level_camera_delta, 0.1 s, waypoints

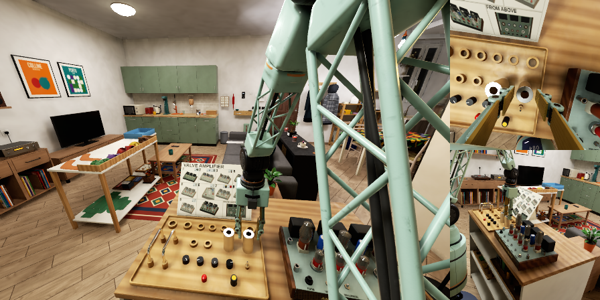R 102 560 519, 0 100 0, 99 0 -10, 62. Base. Head -17 20. Camera 1545, 0 34 94, 100 0 0

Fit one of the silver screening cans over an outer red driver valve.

R500517500500500500500 B500500501 E503500
